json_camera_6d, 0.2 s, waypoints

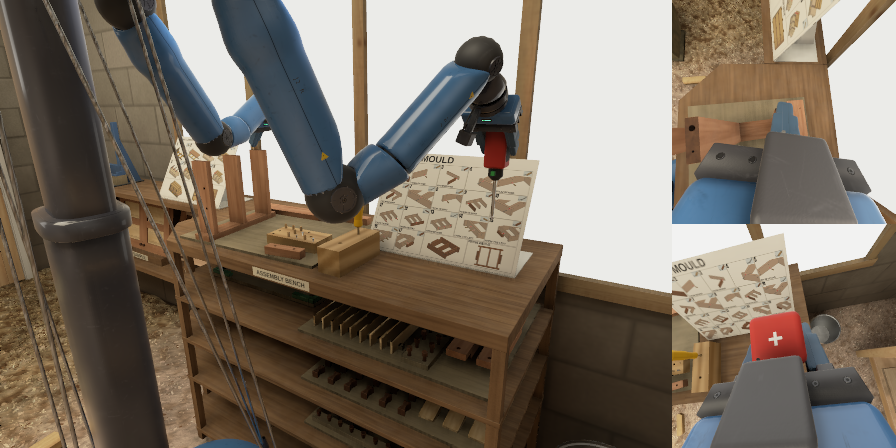R 330 -158 877, 44 49 76, 81 15 -57, 46. L -291 -290 1527, -41 56 71, 74 -24 62, 0. Base. Camera 455, -3 -95 -30
{"right": {"position": [0.330, -0.158, 0.877], "rotation": [0.392, -0.860, 0.325, 0.809, 0.155, -0.567], "gripper": 0.046}, "left": {"position": [-0.291, -0.290, 1.527], "rotation": [-0.526, -0.789, 0.318, 0.743, -0.244, 0.623], "gripper": 0.000}, "base": [0.000, 0.000, 0.000]}

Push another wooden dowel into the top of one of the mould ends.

{"right": {"position": [0.333, -0.154, 0.880], "rotation": [0.392, -0.859, 0.330, 0.809, 0.152, -0.568], "gripper": 0.037}, "left": {"position": [-0.292, -0.268, 1.534], "rotation": [-0.530, -0.769, 0.358, 0.745, -0.220, 0.630], "gripper": 0.001}, "base": [0.000, 0.000, -0.001]}
